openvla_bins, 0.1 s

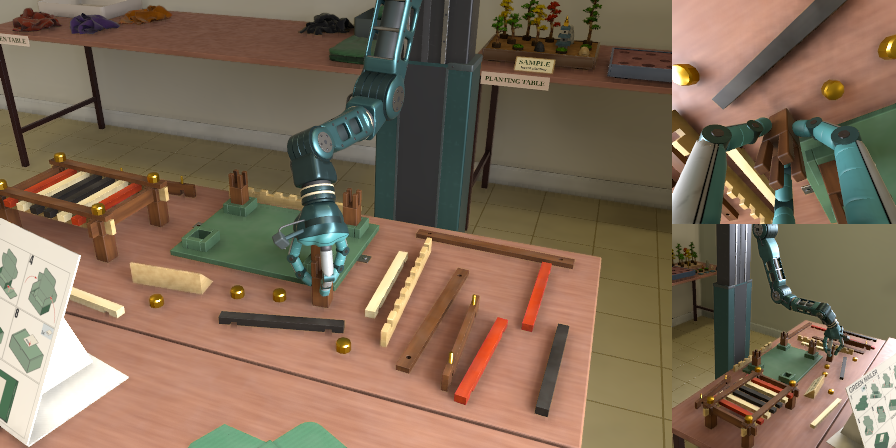R -27 103 1234, 0 88 47, -24 -46 85, 31, tips 0 -26 152, 18 10 150, -22 12 152. Base. Camera 1466, 0 -88 -47

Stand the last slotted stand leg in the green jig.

128 123 126 128 128 128 26 128 128 128 128 128 128 128 128 128 128 128 128
